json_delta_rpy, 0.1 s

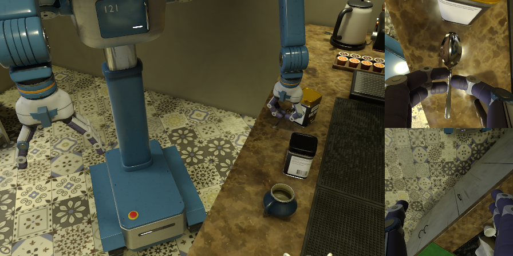R 659 -225 1104, 0 0 -100, 0 100 0, 126, tips 0 -75 146, 12 74 147, -12 74 147. L 470 451 882, -7 12 -99, 87 49 -1, 2, tips 0 11 129, 12 -8 131, -12 -8 131. Camera 1187 -137 1547, -73 26 -63, 34 94 0

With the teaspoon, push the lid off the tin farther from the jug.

{"left": {"rotation": {"roll": 0.2, "pitch": 0.1, "yaw": -1.7}, "grip": 0.00}}
